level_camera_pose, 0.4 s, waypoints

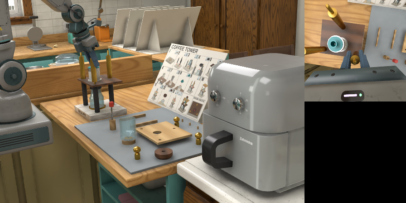R -254 294 1649, 26 94 24, 68 0 -74, 21. Base. Camera 1422, -1 27 96, 100 5 0
R436574662526594524568500426021 B500500500

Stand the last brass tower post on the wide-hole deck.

R436576663526594524568500426000
